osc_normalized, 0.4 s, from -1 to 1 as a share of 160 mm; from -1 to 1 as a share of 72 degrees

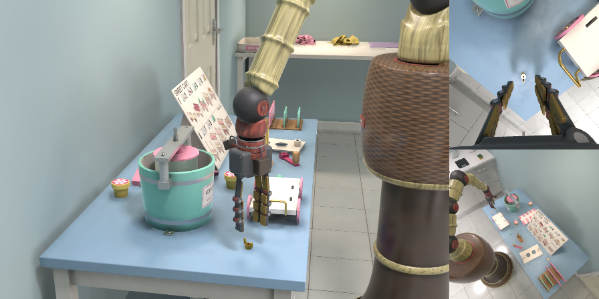R 538 448 78, 0 0 -100, -75 -66 0, 52. Base. Camera 543 1639 662, 4 -94 -33, -100 -5 0

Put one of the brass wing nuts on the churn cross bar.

[0.015, -0.014, -0.160, 0.000, -0.007, 0.008, 0.58, 0.000, 0.000, 0.000]
